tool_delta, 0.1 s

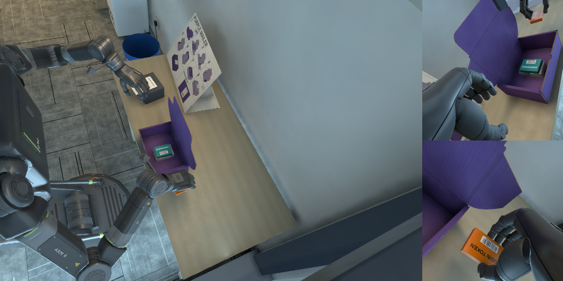R 12 968 362, 3 100 4, 86 -4 51, 41, tips 15 16 124, 21 72 125, 4 71 125, -13 70 122, -28 90 109. L -195 887 710, 12 99 -8, -92 14 37, 50, tips 15 -14 124, 21 -79 125, 4 -79 126, -12 -80 122, -28 -85 109. Base. Camera 1862, 12 86 50, 99 -14 0

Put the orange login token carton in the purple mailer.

R534484496502502472485t499508499i499496500m500498499r500498499l500500500 L497473485507496474499t500499500i500500500m500500500r500500500l500503500 B500500500
